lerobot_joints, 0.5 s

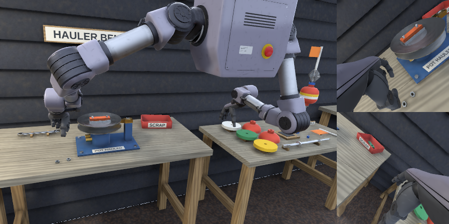R joints -27 6 129 3 -65 4, 330 -289 143, 0 0 -100, 100 0 0, 96, tips 15 -12 123, 26 105 124, 5 106 125, -16 106 122, -40 102 103. L joints -31 65 97 59 -25 5, 373 568 133, 1 0 -100, -100 8 -1, 16, tips 15 -25 109, 23 -70 110, 5 -43 74, -11 -40 66, -27 -38 59. Torso joints 578. Base. Camera -671 552 580, 86 -40 -31, -40 -92 8
{"right_j1.pos": -26.6, "right_j2.pos": 6.4, "right_j3.pos": 128.6, "right_j4.pos": 3.1, "right_j5.pos": -65.0, "right_j6.pos": 4.4, "right_grip.pos": 100, "right_thumb_x.pos": 15.0, "right_thumb_y.pos": -12.1, "right_thumb_z.pos": 123.1, "right_index_x.pos": 25.9, "right_index_y.pos": 105.4, "right_index_z.pos": 124.4, "right_middle_x.pos": 5.0, "right_middle_y.pos": 106.3, "right_middle_z.pos": 125.3, "right_ring_x.pos": -16.1, "right_ring_y.pos": 106.2, "right_ring_z.pos": 121.7, "right_little_x.pos": -39.7, "right_little_y.pos": 102.0, "right_little_z.pos": 103.2, "left_j1.pos": -30.9, "left_j2.pos": 65.2, "left_j3.pos": 96.8, "left_j4.pos": 58.6, "left_j5.pos": -24.9, "left_j6.pos": 5.0, "left_grip.pos": 17, "left_thumb_x.pos": 15.5, "left_thumb_y.pos": -25.3, "left_thumb_z.pos": 108.8, "left_index_x.pos": 23.0, "left_index_y.pos": -69.9, "left_index_z.pos": 109.6, "left_middle_x.pos": 5.0, "left_middle_y.pos": -43.2, "left_middle_z.pos": 74.0, "left_ring_x.pos": -11.3, "left_ring_y.pos": -40.4, "left_ring_z.pos": 66.0, "left_little_x.pos": -27.1, "left_little_y.pos": -37.8, "left_little_z.pos": 59.0, "t1.pos": 578.2, "forward.pos": 0.0, "left.pos": 0.0, "turn_left.pos": 0.0}

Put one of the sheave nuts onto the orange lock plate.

{"right_j1.pos": -26.6, "right_j2.pos": 6.3, "right_j3.pos": 128.6, "right_j4.pos": 3.1, "right_j5.pos": -65.0, "right_j6.pos": 4.3, "right_grip.pos": 100, "right_thumb_x.pos": 15.0, "right_thumb_y.pos": -12.0, "right_thumb_z.pos": 123.1, "right_index_x.pos": 25.9, "right_index_y.pos": 105.4, "right_index_z.pos": 124.4, "right_middle_x.pos": 5.0, "right_middle_y.pos": 106.3, "right_middle_z.pos": 125.3, "right_ring_x.pos": -16.1, "right_ring_y.pos": 106.2, "right_ring_z.pos": 121.8, "right_little_x.pos": -39.7, "right_little_y.pos": 102.0, "right_little_z.pos": 103.2, "left_j1.pos": -10.2, "left_j2.pos": 48.3, "left_j3.pos": 69.1, "left_j4.pos": 78.2, "left_j5.pos": -33.7, "left_j6.pos": -39.4, "left_grip.pos": 13, "left_thumb_x.pos": 15.5, "left_thumb_y.pos": -26.2, "left_thumb_z.pos": 108.6, "left_index_x.pos": 22.7, "left_index_y.pos": -67.1, "left_index_z.pos": 110.3, "left_middle_x.pos": 5.0, "left_middle_y.pos": -43.2, "left_middle_z.pos": 75.0, "left_ring_x.pos": -11.3, "left_ring_y.pos": -39.4, "left_ring_z.pos": 66.0, "left_little_x.pos": -27.1, "left_little_y.pos": -37.8, "left_little_z.pos": 60.0, "t1.pos": 578.2, "forward.pos": 0.1, "left.pos": 0.1, "turn_left.pos": 0.0}
